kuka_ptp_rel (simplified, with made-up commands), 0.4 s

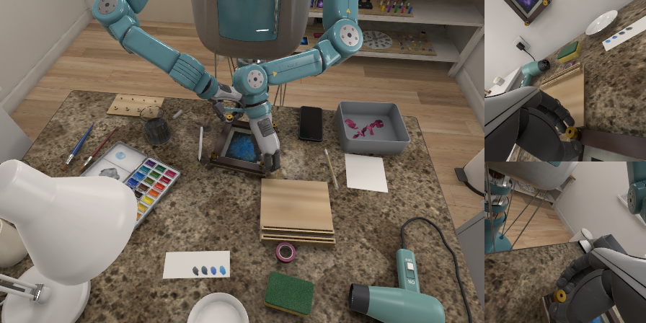R joints 73 24 -83 85 101 -65 -66, 435 -23 49, 0 0 -100, -45 89 0, 24, tips 15 27 124, 24 66 125, 7 66 125. L joints 66 9 -70 72 18 -94 91, 601 96 49, 0 0 -100, -80 -60 0, 23, tips 16 -27 124, 24 -65 125, 6 -66 126. Torso joints 269. Base. Camera 1071 98 672, -60 -8 -80, -12 99 0

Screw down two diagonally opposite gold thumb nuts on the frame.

R: PTP_REL {A1 -0.24, A2 0.71, A3 0.03, A4 1.18, A5 -1.02, A6 1.53, A7 2.83}
R: GRIP(13.2)
R: SET_thumb({thumb_x 0.0, thumb_y 2.8, thumb_z 0.0})
R: SET_index({index_x 0.0, index_y -4.3, index_z 0.0})
R: SET_middle({middle_x 0.0, middle_y -5.3, middle_z 0.0})
L: PTP_REL {A1 0.10, A2 0.65, A3 -0.12, A4 0.37, A5 0.47, A6 1.76, A7 -2.08}
L: GRIP(0.0)
L: SET_thumb({thumb_x -0.5, thumb_y -7.1, thumb_z 0.8})
L: SET_index({index_x 0.1, index_y 6.1, index_z 0.1})
L: SET_middle({middle_x 0.0, middle_y 6.8, middle_z 0.0})
